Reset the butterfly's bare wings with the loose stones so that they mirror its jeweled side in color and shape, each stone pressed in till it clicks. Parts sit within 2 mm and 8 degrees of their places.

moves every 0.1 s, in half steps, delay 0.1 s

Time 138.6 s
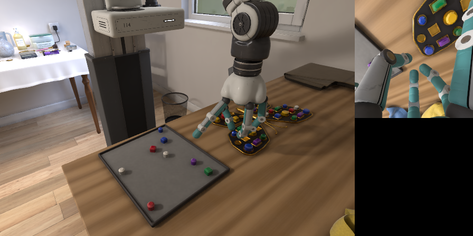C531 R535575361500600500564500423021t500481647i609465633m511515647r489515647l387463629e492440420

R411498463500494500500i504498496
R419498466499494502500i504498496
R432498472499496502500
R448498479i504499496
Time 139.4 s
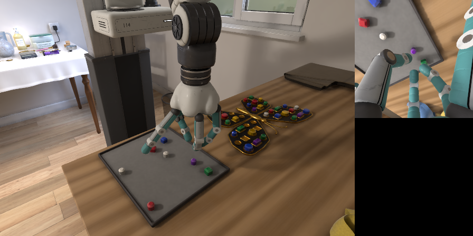C531 R509574350500600500568500427021t500481647i611464631m511515647r489515647l387463629e479438414

Ri502499498
hold
R500514500i503499497
R500544500
R497560501
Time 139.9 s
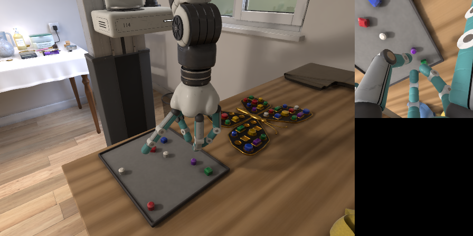C531 R509576350500600500568500427021t500481647i611464631m511515647r489515647l387463629e479439413

R497556501
R497542501
R499526502
R499512502
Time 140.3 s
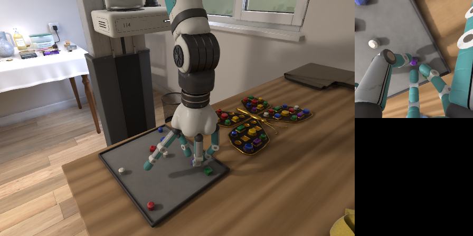C531 R509587349500600500568500427021t500481647i611464631m511515647r489515647l387463629e481447409

R499504502
hold
hold
Rt500504500i502499498m498497500r502497500
Rt500505500m497496500r503495500
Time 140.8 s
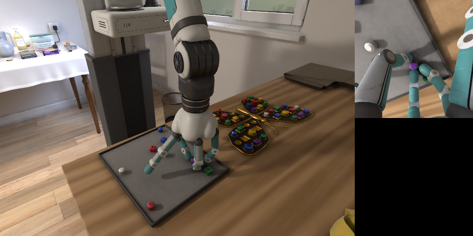C531 R509589349500600500568500427021t500481647i611464631m511515647r489515647l387463629e481448408

Rt500505500m497496500
Rt500505500m497495500r503495500
Rt500502500m496495500r501498500
Rt500502498m498498498r502497498
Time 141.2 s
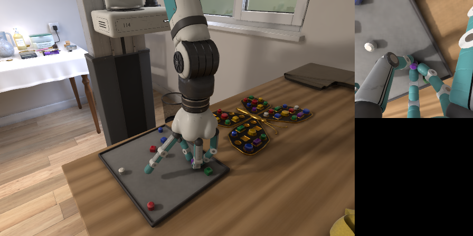C531 R509589349500600500568500427013t500486647i612463630m509512647r492512648l387463629e481448409

Rt500502498i499501501l502501502
Ri498501502m499499498r502498498l504501503
Rl504501504
Rl503501503
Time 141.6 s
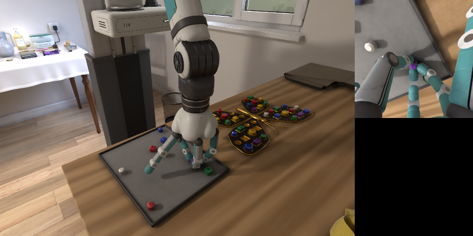C531 R509589350500600500568500427012t500485647i611464631m508511647r492511647l389464631e481448409

hold
R497494501m499499499l501500500
R497486501
R497480501
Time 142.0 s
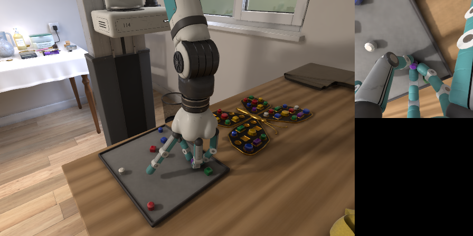C531 R509589350500600500568500427012t500486647i610464632m508511647r492511647l391465633e481448409

R499476502
R506474511
R521472527
R538472547
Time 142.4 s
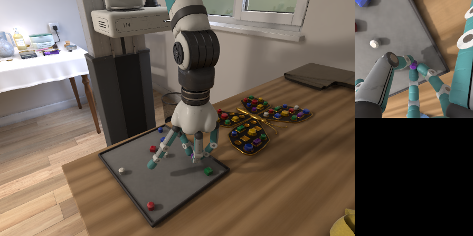C531 R509585350500600500568500427012t500486647i610464632m508511647r492511647l395466636e481444410

R551474567
R557480578
R559488579
R561494580
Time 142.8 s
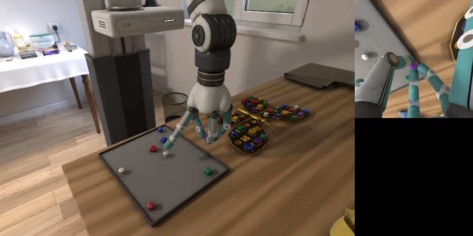C531 R520580363500600500568500427012t500486647i610464632m508511647r492511647l395466636e486437418

R561498580
R559498579
R559498579
R559500579
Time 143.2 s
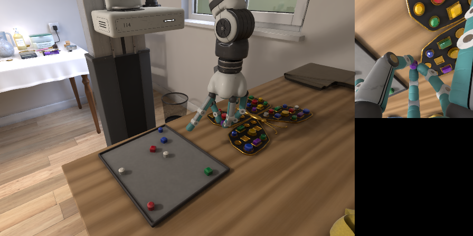C531 R533579380500600500568500427012t500486647i610464632m508511647r492511647l395466636e494434427

R559504579
R556510575
R551516568
R539520555
